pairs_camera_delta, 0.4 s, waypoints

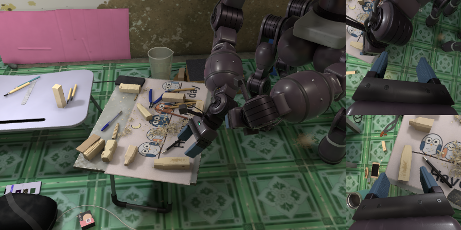R 47 96 1153, -64 70 33, -26 -60 75, 72. L 200 17 1035, -8 14 99, 99 -9 9, 69. Camera 1169, -2 -77 -64

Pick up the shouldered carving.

R: position x=-2 y=+12 z=+8 rotation rx=+0.1 ry=+0.2 rz=-0.3 | L: position x=+1 y=+2 z=+3 rotation rx=+0.3 ry=+0.1 rz=-0.2
